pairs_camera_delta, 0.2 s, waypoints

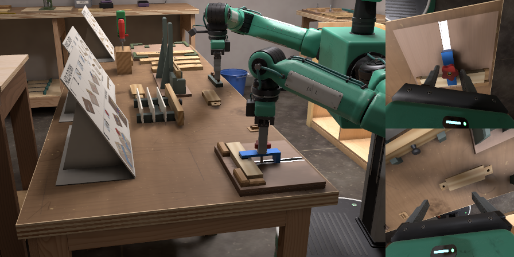R 89 -207 1585, 1 93 36, 3 -36 93, 110. L 177 39 1100, 0 93 37, -15 36 -92, 52. Base. Camera 503, -1 -93 -36

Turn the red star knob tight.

R: position x=+0 y=+0 z=+0 | L: position x=+0 y=+0 z=+0 rotation rx=-0.2 ry=-26.4 rz=-10.2 | base forward=+0 left=+0 turn_left=+0.0
